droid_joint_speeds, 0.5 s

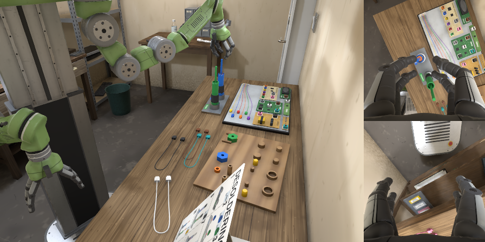R joints -15 -57 59 111 119 149 49, 272 -145 842, 0 0 -100, 9 100 0, 126, tips 18 -74 147, 18 74 147, -18 74 147, -18 -74 147. L joints 76 24 68 35 124 135 -128, 200 776 1072, -1 35 -94, 100 2 0, 31, tips 18 24 146, 18 -23 146, -18 -24 147, -18 24 147. Torso joints 679. Base. Camera 959 -232 1427, -63 58 -51, 69 72 -3

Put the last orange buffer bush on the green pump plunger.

[-0.01, 0.00, 0.00, 0.00, 0.00, 0.00, 0.00, 0.00, 0.000, 0.000, 0.000, 0.000, 0.000, 0.000, 0.000, 0.000, 0.000, 0.000, 0.000, 0.000, -0.33, -0.68, 0.64, 0.21, -0.16, 0.26, -0.32, 0.75, 0.000, 0.000, 0.000, 0.000, 0.000, 0.000, 0.000, 0.000, 0.000, 0.000, 0.000, 0.000, 0.000, 0.000, 0.000, 0.000]
